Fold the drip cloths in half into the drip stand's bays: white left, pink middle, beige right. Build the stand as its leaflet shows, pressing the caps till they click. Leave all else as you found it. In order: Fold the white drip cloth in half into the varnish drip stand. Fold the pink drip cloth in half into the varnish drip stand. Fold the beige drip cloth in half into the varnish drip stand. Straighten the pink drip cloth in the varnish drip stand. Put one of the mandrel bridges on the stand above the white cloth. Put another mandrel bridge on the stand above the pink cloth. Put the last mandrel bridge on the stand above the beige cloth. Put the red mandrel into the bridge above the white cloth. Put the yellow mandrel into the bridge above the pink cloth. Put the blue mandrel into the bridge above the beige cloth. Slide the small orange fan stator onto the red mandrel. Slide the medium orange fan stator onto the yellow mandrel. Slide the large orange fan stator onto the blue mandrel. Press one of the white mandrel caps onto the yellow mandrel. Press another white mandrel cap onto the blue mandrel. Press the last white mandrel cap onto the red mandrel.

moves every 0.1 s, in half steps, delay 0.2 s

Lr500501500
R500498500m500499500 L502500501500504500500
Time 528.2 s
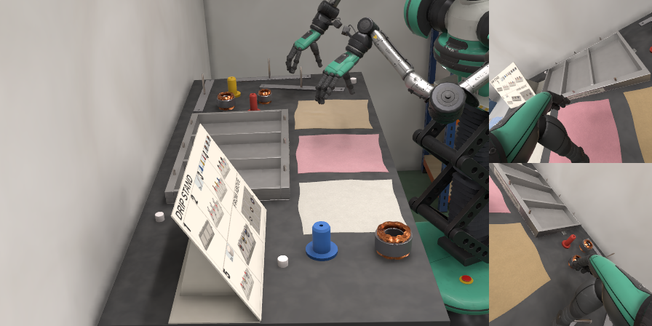C527 R543679784500600500407500464096t515488623i521606624m504606625r487607622l472604602e619567794 L557668682500600500593500537096t515512623i521394624m504394625r487393622l472396602e627660632

R500494498 L505498505500512500500e503494487
R501492498t500503501i500499500r500498500l500499501 L510498506500520500500t500497501i500502501m500501500r500501500l500501501e504488474
R501488498t500509502i500496501m500498500r500497500l500498501e509498502 L513496509500528500500t500491503i500505502m500503501r500502500l500502501e504482466
R501488498t500503501i500499501e514500507 L515496511500532500500t500498500i500501500m500501500r500502500e505480462
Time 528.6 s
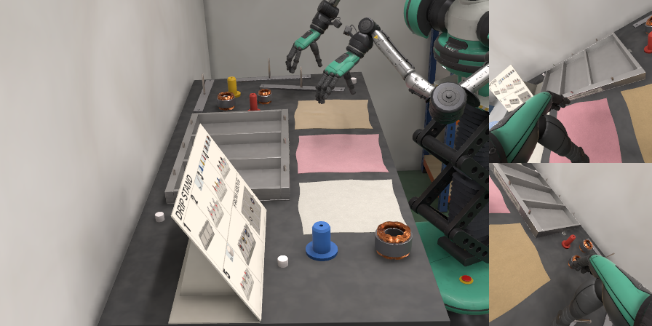C527 R542678784500600500407500464096t515489623i521605624m504606625r487606622l472604602e619566793 L558668683500600500596500529096t515511623i521395624m504394625r487394622l472396602e627658630

R500486498t500509502i500494502m500494500r500498500l500498501e512498505 L516494513500532500500t500490502i500506501m500505500r500503500l500502501e507476461
R501488498t500498500i500498501m500498500e511498503 L516496513502532500500t500502500i500499500m500501500r500502500l500499500e508482467
R499486496i500501500l500502499e512498505 L516496513502534500500t500502500i500496499l500498499
R501488496t500497499m500499500r500498500l500499501e511498503 L516496513500534500500t500502499m500500499r500501500l500502501
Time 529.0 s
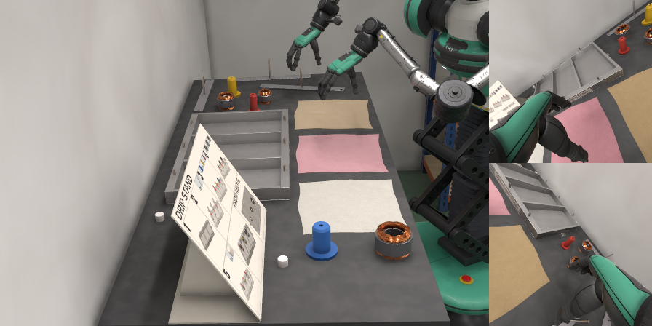C527 R542675783500600500407500464089t515496625i521599626m504601625r488603622l472601604e622566794 L561667686500600500600500506088t515503625i521403627m504398626r488398622l472398603e628654622

R501486498t500505501i500501500m500498500r500497500l500497501e511498503 L515496511500532500500t500493501i500499500m500502500r500503500l500504502
R501488498t500502500i500498500l501500500e511498503 L516496513502534500500t500499500i500501500l500502501
R501488498t500504501i500497501r500497500l500498501e509500504 L515496511502534500500t500501500i500503500m500503500l499500500
R499488496t500512501i500494501m500497500e510500506 L515498511500532500500t500501500i500502500m500501500r500502500l500499500
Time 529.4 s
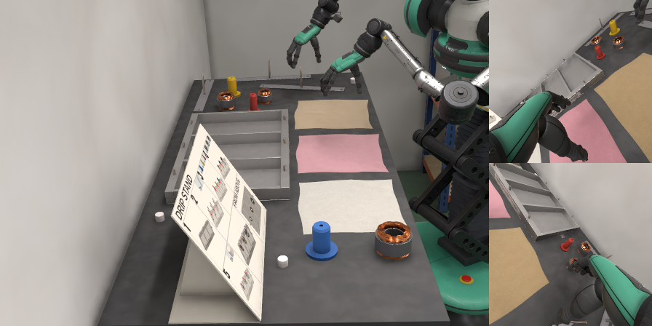C527 R542673783500600500407500464089t515496625i521601626m504600625r488600622l472600604e624565795 L564666688500600500598500480088t515503625i521399626m504399626r488400622l472402606e630654619

R499486496t500500499i500501499r500498500l500499500e509498504 L516498513500532500500t500490501i500503501m500502500r500503500l500501500
R500486498t500497499i500500499m500497500r500498500l500499500e509498504 L514496513500534500500t500499500i500501500m500503500r500502500l501500500
R501486498t500497499i500503499r500497500l500499501e511500503 L514496513500534500500t500495501i500503500r500502500l500501501
R501488498t500510501i500496501m500496500r500498500l500497502e511500503 L516496513502532500500t500484501i500510501m500506500
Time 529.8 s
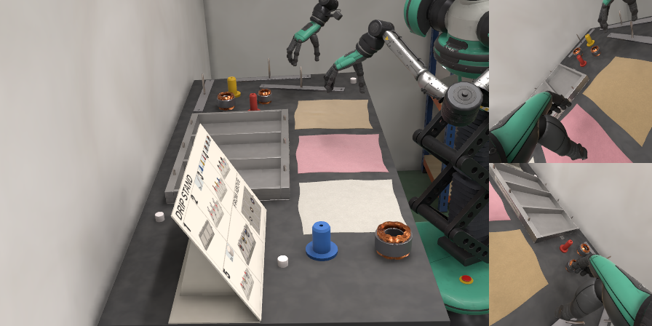C527 R542670782500600500407500464081t515501625i521597626m504597625r488598622l472599605e625565796 L567666691500600500591500459083t515499626i521402626m504401625r488403622l472403606e632655617

R501488498t500501500i500499500m500498500e509500504 L516496513502532500500t500500499i500501499m500503500r500502500
R499486496i500498499m500498500r500498500e509500504 L515496511500534500500i500500499m500502500r500502500l500501501
R499488496t500496499i500499499m500499500l500498501e509500504 L515498511500534500500t500507499i500497499m500502500r500503500l500502501
R500488498t500500499i500497499m500498500r500498500l500498501e509500504 L516498513500532500500t500491501i500505501m500506500
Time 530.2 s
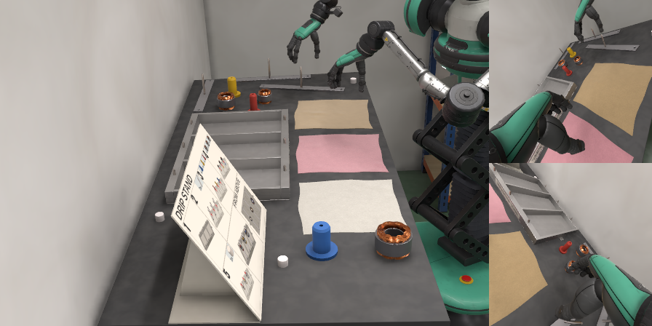C527 R542667781500600500407500463078t515502625i521595626m504594625r488595622l472596607e628565797 L570665693500600500576500435075t515497625i521407626m504406625r488405621l472404606e632655616

R501486498t500505500i500498500m500498500r500497500l500497501e509498504 L516496513500532498500t500499500i500501500m500501500r500503500l500502501
R501486496t500516500i500493501m500494500e509498504 L516496513500532498500t500491500i500506500m500502500
R501488496t500504500i500497500m500499500r500497500l500498501e509500504 L516496513500534500500t500506499i500498499m500499500
R500488498t500507500i500493500m500497500e509502502 L514498513502534500500t500504499i500499500m500501500r500502500l500501501
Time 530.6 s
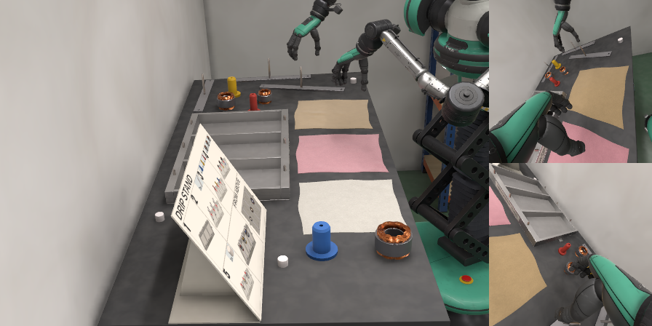C527 R542665781500600500407500463069t515507625i521591626m504591625r488592622l472593608e630565797 L574664696500600500558500419069t515493626i521410626m504409625r488408621l472407608e632654617

R500486498t500494500i500499500m500499500r500498500l500498501e509500502 L513496511502532500500t500497500i500503500m500504500r500503500l500502501
R500486498e509500504 L515496511500532500500t500501499i500502500m500502500r500502500
R501488498t500496500i500501500m500498500r500497500l501498501e507500504 L516496513500534500500t500496500i500502500m500502500r500502500l500502501
R501488498e507500502 L516496513500534500500t501487499i500506500m500505499
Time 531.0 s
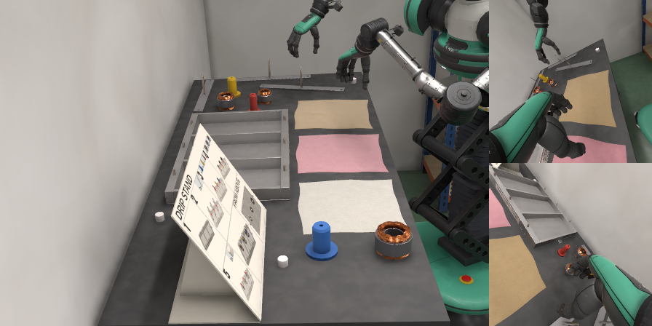C527 R542662780500600500407500463064t515508625i521587626m504589625r488590622l472591609e632565798 L576664698500600500539500408067t515493625i521411626m504412625r488411621l472408608e631654618

R499486496t500498500i500501500m500499500r500499500e507500502 L515496511500532500500t500499500i500501500m500501500r500502500l500502500
R499488496t500500499i500501500r500499500l500499500e507500502 L513496511500528500500t500493500i500505500m500503500l500501500
R501492498t500507500i500497500m500498500e505500503 L511498510500522500500t499506500i500499500m500499501
R501494498t500501500i500499500m500499500e502500501 L505498505500514500500m500499500
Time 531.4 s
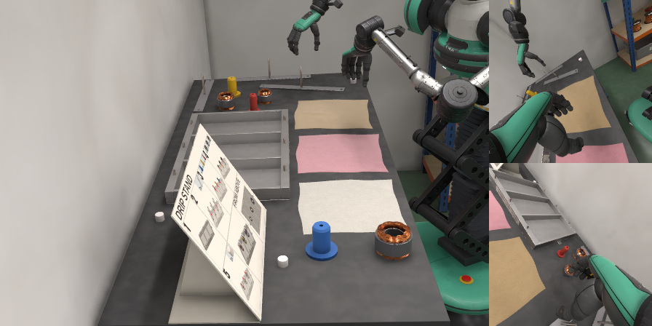C527 R542659779500600499407500463067t515505625i521588626m504587625r488587622l473589609e634565799 L580663701500600500513500401058t515488625i521415626m504414625r488413621l472411609e628653621

Rt500506500i500498500m500498500e502500500
R500500500502500500500t500498500i500500499m500501500
Rm500501500
Rm500501500
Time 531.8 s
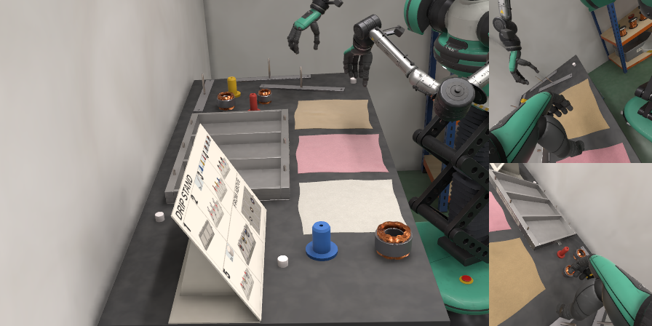C527 R542659779500600500407500463060t515510625i521586626m504586625r488587622l473589609e634565798 L581663702500600500507500400063t515492625i521414626m504414625r488413621l472411609e628653622

R500498500 L502500500
R500496498497500503500i500500501
R495494497496498507500
R490492494495496512500
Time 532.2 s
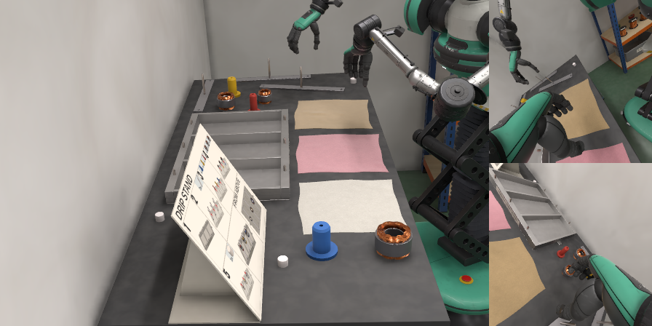C527 R542658779500600499407499463064t515508625i521586625m504587625r488587622l473589609e634565799 L581663702500600500507500400063t514492625i521414626m504413625r488413621l472411609e628653622

R487486491492496517500e512516524
R485482489489496521500e517520527
R481480490489496523500e519526532
R479476489489496528500e518534539
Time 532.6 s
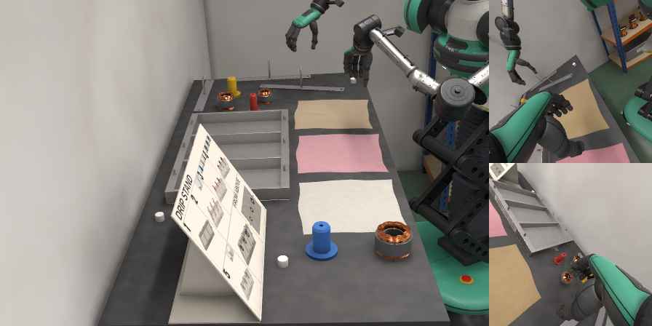C527 R539656777488599494409486461064t515508625i521586626m504587625r488587622l473589609e637568804 L581663702500600500507500400063t514492625i521414626m504413625r488413621l472411609e628653622

R477472489490498532500e521538542
R475472492492502533500e520544545
R475474492493504531500
R477476491495504530500
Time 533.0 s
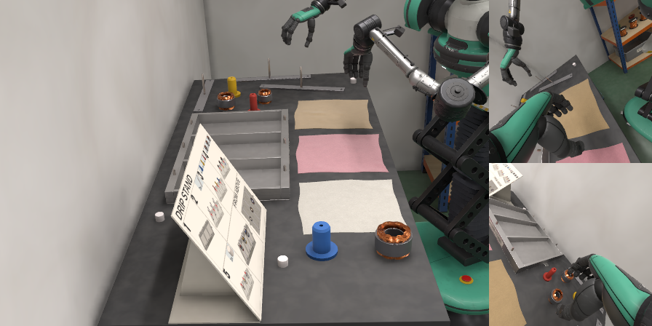C527 R533650775466593487415464462064t515508625i521586626m504587625r488587622l473589609e641576812 L581663702500600500507500400063t514492625i521414626m504413625r488413621l472411609e628653622

R478482493499506527500e509566545
R479488491502508522500e503572543
R481498488504510515500e491576539
R480506485506508509500e480578534
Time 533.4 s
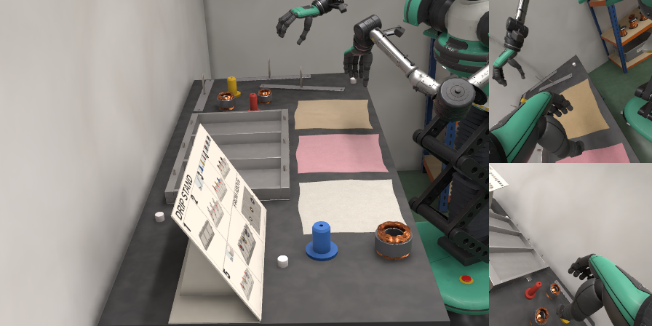C527 R527646773449585487422448466064t515508625i521586626m504587625r488587622l473589609e643590821 L581663702500600500507500400063t514492625i521414626m504413625r488413621l472411609e628653622

R480518478510504499500e468580527
R478534471512500491500e451578517
R475546459512494482500e436578508
R473554445512486476500e420574496
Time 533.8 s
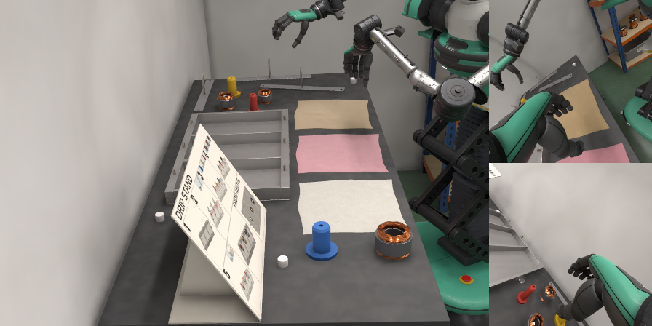C527 R523650768448585494421450466064t515508625i521586626m504587625r488587622l473589609e636606827 L581663702500600500507500400063t514492625i521414626m504413625r488413621l472411609e628653622

R477558427513478470500e409568484
R486556413514470467500e404560473
R497546400515460469500e408550462
R510540392513452472500e410538455
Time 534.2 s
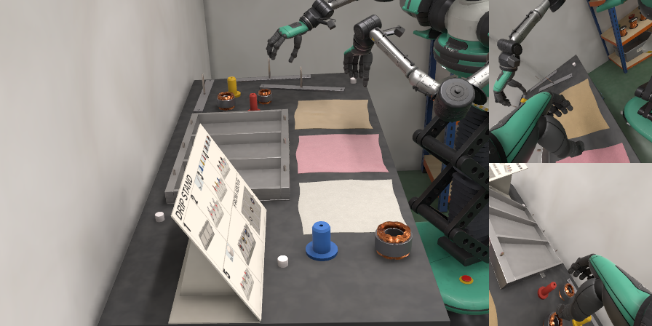C527 R519661755466594496418468452064t515508625i521586626m504587625r488587622l473589609e623618826 L581663702500600500507500400063t514492625i521414626m504413625r488413621l472411609e628653622

R519524388512446476500e416522447
R527510390512442481500
R537504394510442483500
R541496401507444488500e440500441
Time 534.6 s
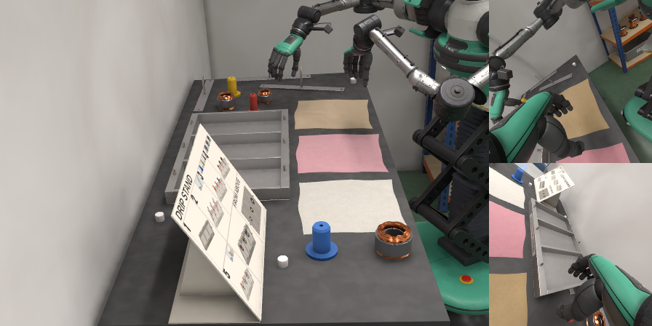C527 R524669729489599498442492419064t515508625i521586626m504587625r488587622l473589609e599627813 L581663702500600500507500400063t514492625i521414626m504413625r488413621l472411609e628653622

R541488411506446490500e449490445
R540482424504448493500e456488447
R537484435502454493500e466492455
R532482446501462496500e474490461
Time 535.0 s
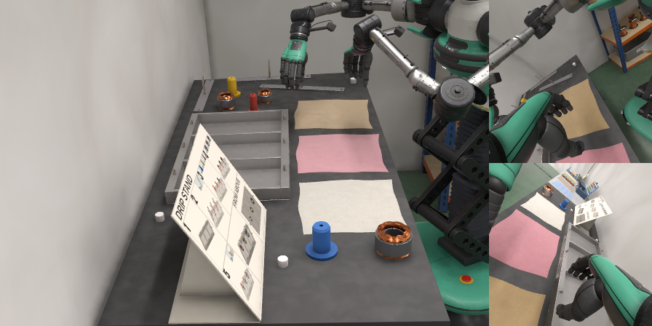C527 R533667710497600500479500402064t515508625i521586626m504587625r488587622l473589609e587626801 L581663702500600500507500400063t514492625i521414626m504413625r488413621l472411609e628653622

R528484458500468498500e479490468
R521486470500476498500e485492475
R514492482500486498500
R508496490500494498500
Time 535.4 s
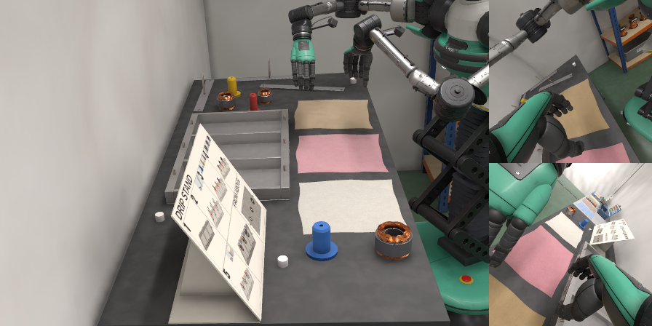C527 R539664700499600500504500400064t515508625i521586626m504587625r488587622l473589609e582624793 L581663702500600500507500400063t514492625i521414626m504413625r488413621l472411609e628653622

hold
hold
hold
B501501500
B502506499
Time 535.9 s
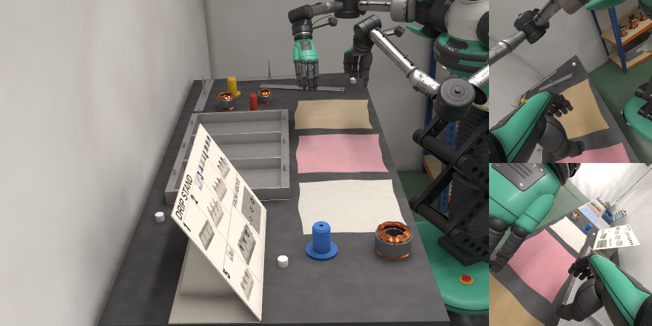C527 R540663699500600500507500400064t515508625i521586626m504587625r488587622l473589609e582624792 L581663702500600500507500400063t514492625i521414626m504413625r488413621l472411609e628653622

B505514498
B509521497
B512528496
B514536495
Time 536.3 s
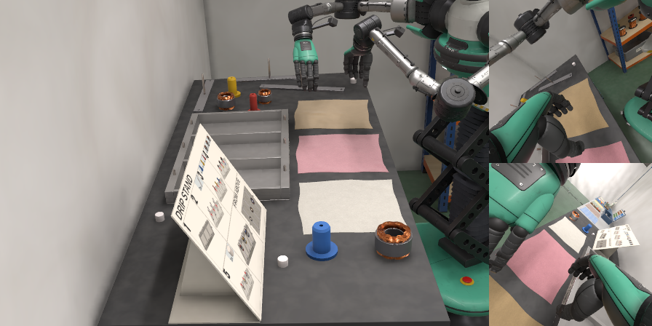C527 R540663697500600500506500400064t515508625i521586626m504587625r488587622l473589609e582624789 L581663700500600500507500400063t514492625i521414626m504413625r488413621l472411609e628653619

B517542494
B520547494
B522553493
B523557492
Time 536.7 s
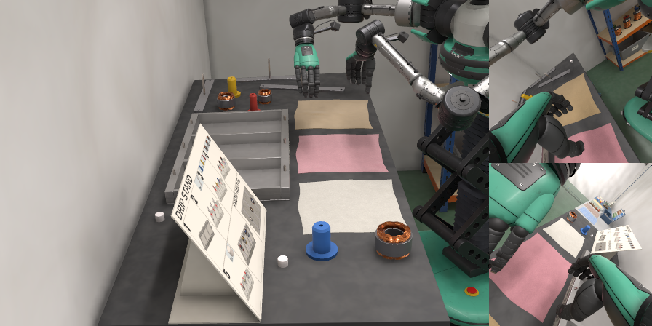C527 R540663683500600500505500400064t515508625i521586626m504587625r488587622l473589609e583624775 L580663685500600500505500400063t514492625i521414626m504413625r488413621l472411609e626653604

B525561492
B526564492
B527565491
B527566491
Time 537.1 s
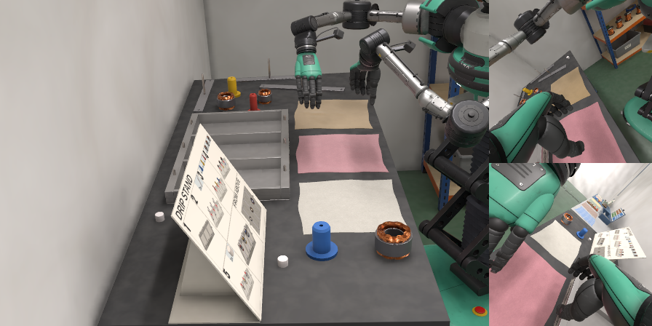C527 R539663660500600500503500400064t515508625i521586626m504587625r488587622l473589609e584624751 L579663661500600500503500400063t514492625i521414626m504413625r488413621l472411609e623653579

B527566491
B527565491
B527563491
B525561491
